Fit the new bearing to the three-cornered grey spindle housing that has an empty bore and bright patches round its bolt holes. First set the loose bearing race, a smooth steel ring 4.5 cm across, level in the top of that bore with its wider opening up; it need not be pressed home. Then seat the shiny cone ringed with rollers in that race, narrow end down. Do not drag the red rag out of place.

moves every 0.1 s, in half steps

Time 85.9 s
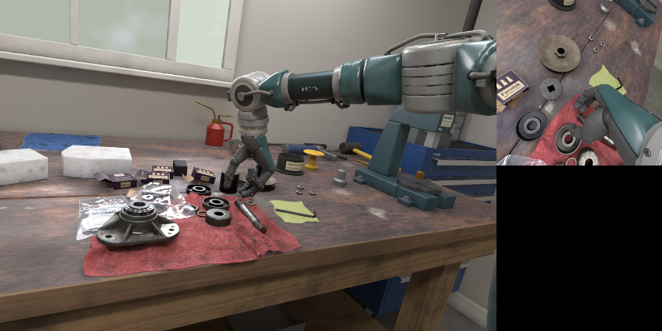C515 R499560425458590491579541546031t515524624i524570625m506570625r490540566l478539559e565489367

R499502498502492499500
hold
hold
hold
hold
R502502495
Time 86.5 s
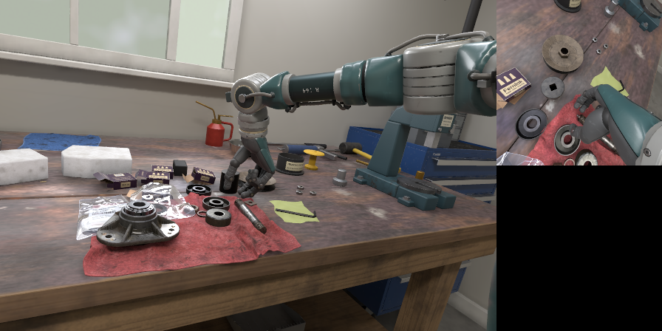C515 R499561425459590490577541549031t515524624i524570625m506570625r490540566l478539559e565489367

R502506495
R502510495498500501500
R500508496
R500508496
R498508496
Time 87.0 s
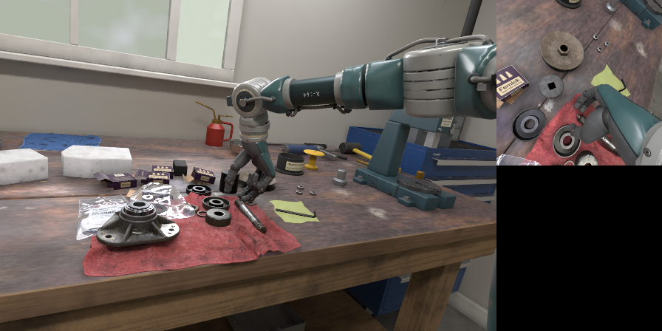C515 R500563425458590489577542548031t515524624i524570625m506570625r490540566l478539559e565490367

R499508498
R499506498
R500498496
hold
hold
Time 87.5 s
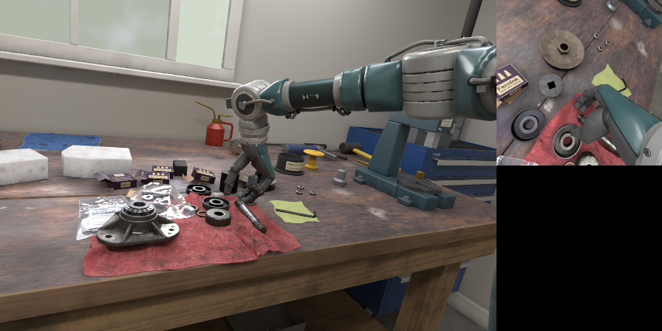C515 R500564425458590489577541548031t515524624i524570625m506569625r490540566l478539559e565491367

hold
R499498498
Rm500502501
hold
hold
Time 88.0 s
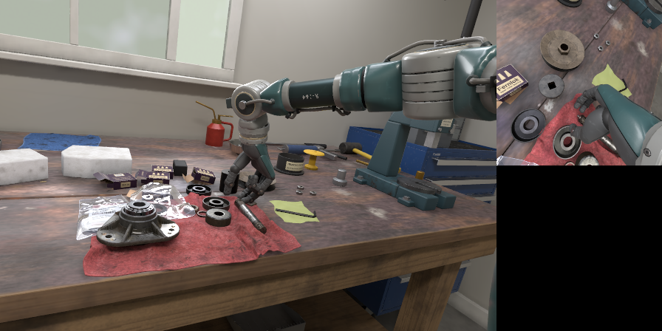C515 R500564425458590489577542548031t515524624i524570625m506570625r490540566l478539559e565491367

hold
hold
R501498497m500501500
R502498499
R503498503
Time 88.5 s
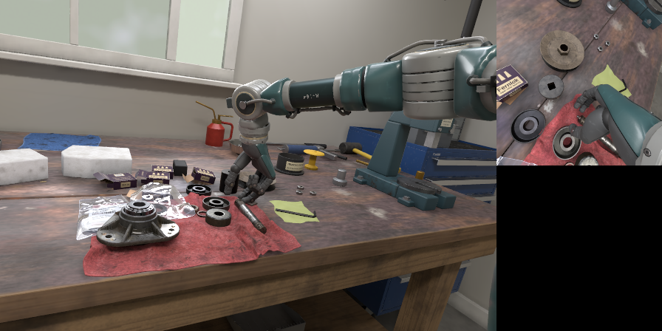C515 R500564425458590489577541548032t515524624i524570625m506570625r490540566l478539559e565491367

R504498505
R505498507
R505498507
R503500503
R505500502
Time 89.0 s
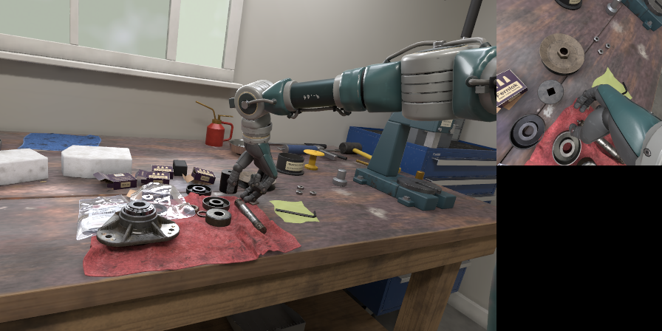C515 R501564428458590489577542549031t515524624i524570625m506570625r490540566l478539559e565491367

R504496500
R501494497
R498486495
R497474493m500499500
R501460487
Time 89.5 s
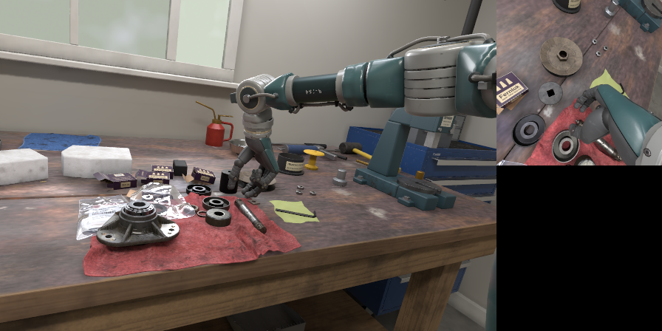C515 R502560427458590489577542548032t515524624i524570625m506570625r490540566l478539559e566490367

R504450479
R507452477
R508462479
R504476485
R500490491
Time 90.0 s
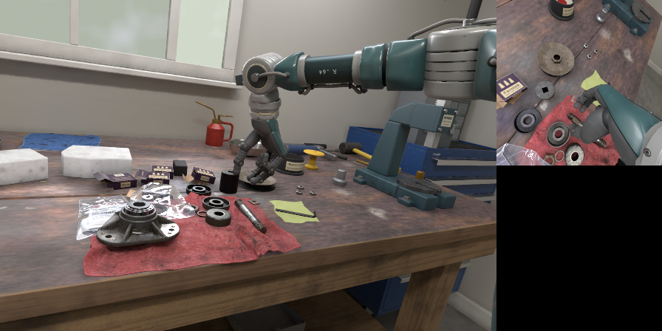C515 R503550423458590489577541549031t515524624i524570625m506570625r490540566l478539559e572483368

hold
R499498498
hold
R506504504497506499500
R517514514495512498500
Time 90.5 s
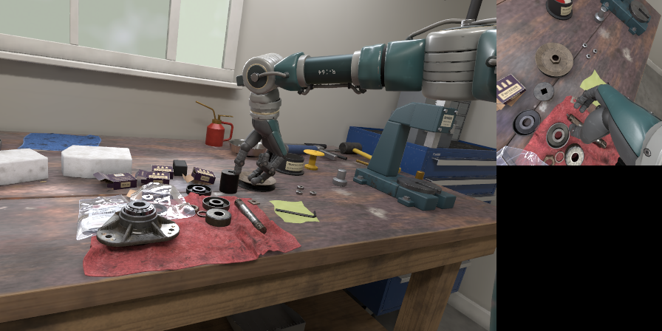C515 R504551424458590489579542545031t515524624i524570625m506570625r490540566l478539559e571484368

R527528527492518497500
R534542538489522496500
R529544531489520494500
R515538515493516494500
R505528502497510497500
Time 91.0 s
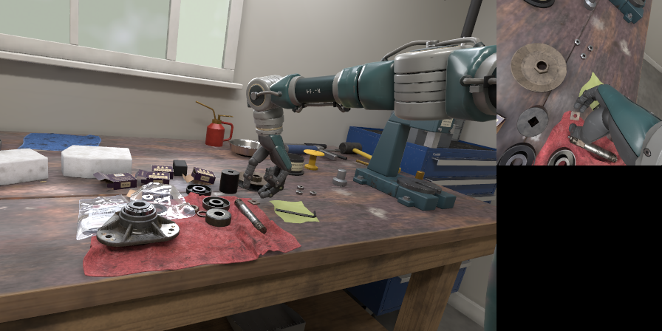C515 R511562432460591488586542528031t515524624i524570625m506570625r490540566l478539559e562492367

R503520497
R500512496500502500500
R497502493
R493498490
R495498489
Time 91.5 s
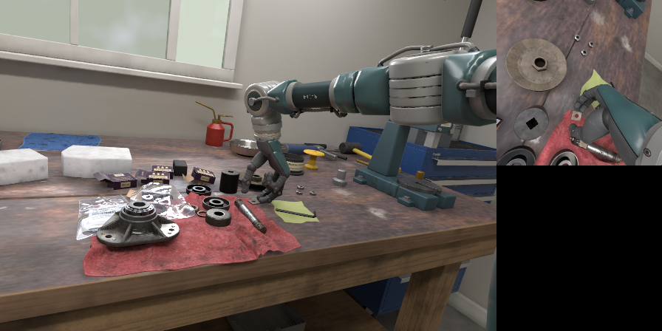C515 R510564431460591488587542527031t515524624i524570625m506570625r490540566l478539559e561494366

R495498489
R495498489
R493498490
R494498492
R494498492
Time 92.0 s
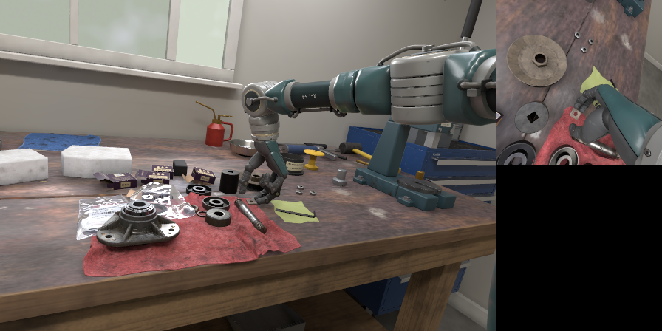C515 R509564429460591488587542527031t515524624i524570625m506570625r490540566l478539559e561493366

R495498493
R498496495
R500494496
R503488497
R505478496
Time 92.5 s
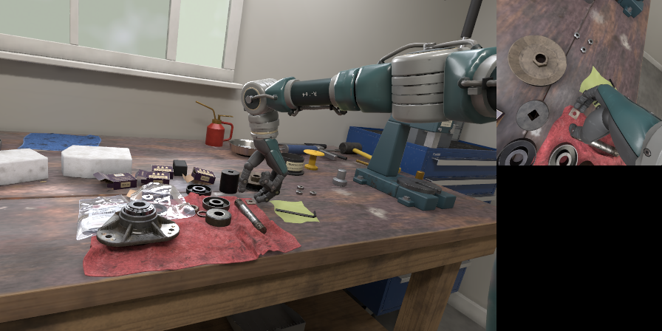C515 R509562429460591488587542527031t515524624i524570625m506570625r490540566l478539559e561493367

R508464488
R510450478
R513446470
R516454467
R512472473
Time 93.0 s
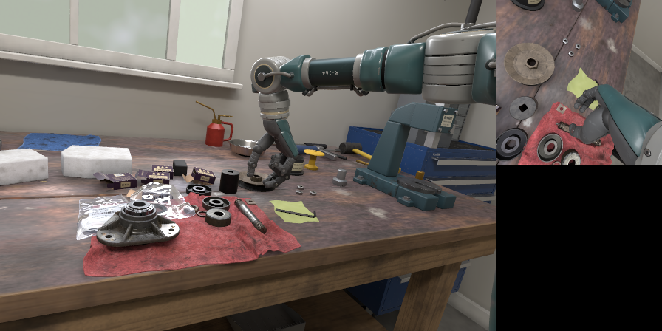C515 R512551423460591489587542527031t515524624i524570625m506570625r490540566l478539559e572485368

hold
R498498496
hold
Rt500499501i500501500m500501500
R501490493503496497500t500493501i500506500m500507500
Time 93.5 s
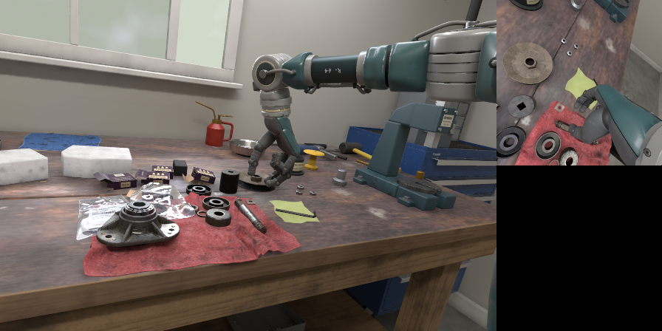C515 R512550423460591488587541527033t515523624i524571625m506570625r490540566l478539559e573484368

R503480488505490491500t500488500i500512500m500512500
R506468480507486486500t500484500i500516500m500516500
R510458469510482483500t500485500i500515500m500515500
R521452458511480480500t500490500
R531454447511478480500
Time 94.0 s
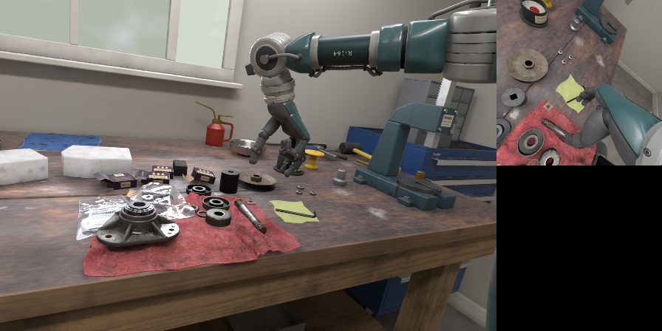C515 R516541417474596491587528542070t515504625i524590626m506590626r490540566l478539559e577476368

R536460438511478480500
R540466437510478478500e542464490
R535474441510478478500e531468491
R530480450510480478500e525476491
R523486462507482482500e515482494
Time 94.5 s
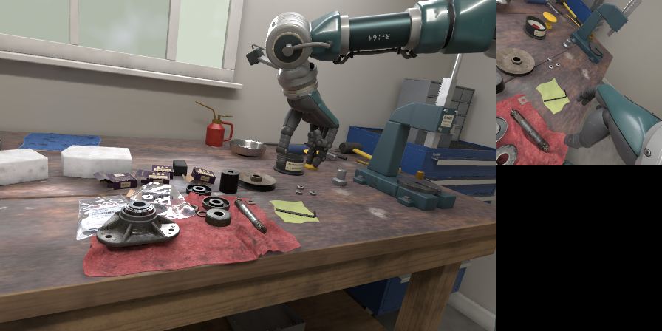C515 R528533401496600499578504562073t515503625i524591626m506591626r490540566l478539559e588467365

R514488472506484484500
R508492483504490489500
hold
hold
R498500496500500500500
hold
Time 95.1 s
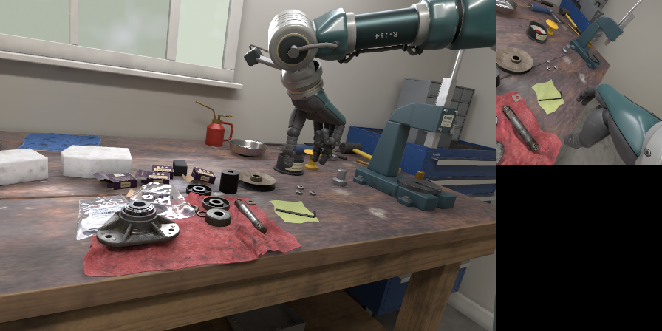C515 R530532399502600501574498567073t515503625i524591626m506591626r490540566l478539559e589465364

hold
hold
hold
hold
hold
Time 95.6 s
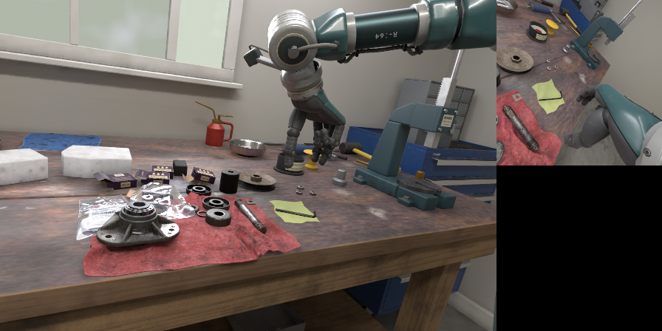C515 R529532398502600501574498567073t515503625i524591626m506591626r490540566l478539559e589465365

hold
hold
hold
hold
hold
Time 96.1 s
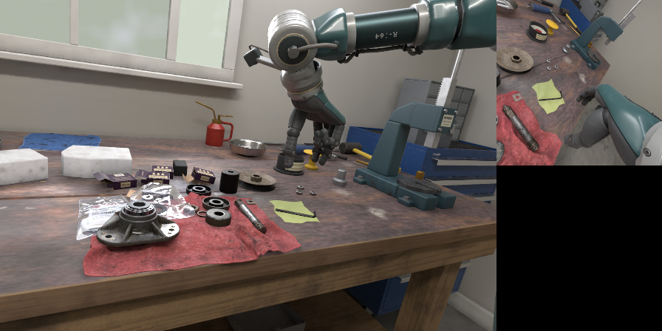C515 R529532398502600501574498567073t515503625i524591626m506591626r490540566l478539559e589465365

done
